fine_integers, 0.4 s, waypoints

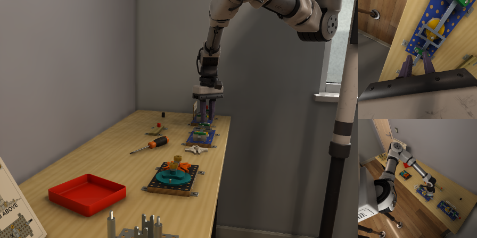R 584 76 69, -2 1 -100, 50 87 0, 27. Base. Camera 108 1233 350, 45 -87 -23, -89 -46 3
58357,7643,6931,-8068,-30139,-128,2677,0,0,0

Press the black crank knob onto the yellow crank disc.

64414,3830,8310,4194,-29878,410,3220,6,-1,0
